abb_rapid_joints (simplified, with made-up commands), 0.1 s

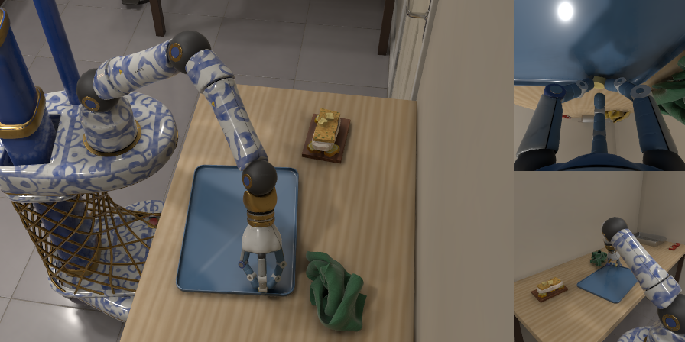R joints 16 50 -43 81 13 35 -18, 461 -501 27, -1 -54 -84, 85 -44 28, 18, tips 0 -18 146, 14 9 146, -14 8 146. Torso joints 468. Base. Camera 466 -1212 1274, -1 64 -77, 100 -3 -3
MoveAbsJ [16.3,50.4,-42.9,81.3,12.7,34.7,-17.7], v10, fine, tool0;
g_MoveTo 17.6;
Set_thumb [0.0,-17.5,146.2];
Set_index [14.3,9.2,146.4];
Set_middle [-13.6,8.3,145.6];
Set_torso [468.3];
Set_base [0.0,0.0,0.0];

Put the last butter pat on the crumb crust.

MoveAbsJ [15.9,48.5,-43.1,81.2,12.3,36.1,-18.0], v80, fine, tool0;
g_MoveTo 16.5;
Set_thumb [0.0,-16.8,146.0];
Set_index [13.8,8.3,145.1];
Set_middle [-13.4,8.3,145.7];
Set_base [0.0,-0.1,0.0];
